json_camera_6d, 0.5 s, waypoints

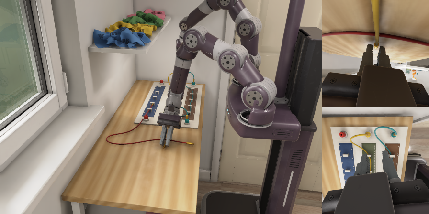R 133 -276 1686, -1 74 68, 100 0 2, 30. L 17 151 1222, -22 94 -27, 95 14 -28, 14. Base. Camera 713, 0 -89 -46
{"right": {"position": [0.133, -0.276, 1.686], "rotation": [-0.013, -0.677, 0.736, 1.000, -0.002, 0.015], "gripper": 0.030}, "left": {"position": [0.017, 0.151, 1.222], "rotation": [0.219, 0.322, 0.921, 0.950, 0.142, -0.276], "gripper": 0.014}, "base": [0.000, 0.000, 0.000]}

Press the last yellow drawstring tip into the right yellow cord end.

{"right": {"position": [0.133, -0.276, 1.686], "rotation": [-0.013, -0.677, 0.735, 1.000, -0.002, 0.015], "gripper": 0.030}, "left": {"position": [0.018, 0.151, 1.232], "rotation": [0.219, 0.322, 0.921, 0.950, 0.143, -0.276], "gripper": 0.014}, "base": [0.000, 0.000, 0.000]}
